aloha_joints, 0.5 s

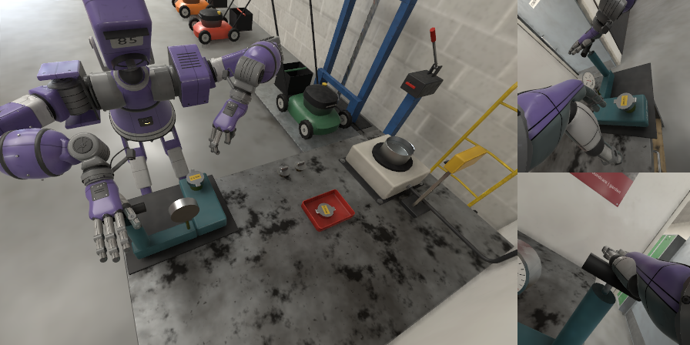R joints 131 50 -92 126 -146 76 -94, 577 -120 177, 46 5 -88, 89 -3 46, 29, tips 55 104 74, 27 144 97, 4 153 102, -17 145 97. L joints 11 106 44 126 123 -62 -11, 390 203 216, 0 0 -100, -55 84 0, 81, tips 15 1 125, 24 -94 126, 6 -94 126, -10 -40 66. Torso joints 357. Camera 931 -7 753, -54 36 -76, 44 89 10
[0.197, 1.857, 0.771, 2.194, 2.146, -1.090, -0.197, 0.84, 0.015, 0.001, 0.125, 0.024, -0.094, 0.126, 0.006, -0.094, 0.126, -0.010, -0.040, 0.066, 2.281, 0.877, -1.612, 2.201, -2.551, 1.325, -1.637, 0.30, 0.055, 0.104, 0.074, 0.027, 0.144, 0.097, 0.004, 0.153, 0.102, -0.017, 0.145, 0.097, 0.357]

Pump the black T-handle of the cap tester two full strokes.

[0.200, 1.854, 0.772, 2.193, 2.147, -1.094, -0.198, 0.84, 0.015, 0.001, 0.125, 0.024, -0.095, 0.126, 0.006, -0.095, 0.126, -0.010, -0.041, 0.066, 2.336, 0.853, -1.589, 2.197, -2.487, 1.381, -1.700, 0.33, 0.059, 0.101, 0.075, 0.027, 0.144, 0.096, 0.004, 0.153, 0.102, -0.018, 0.145, 0.097, 0.356]
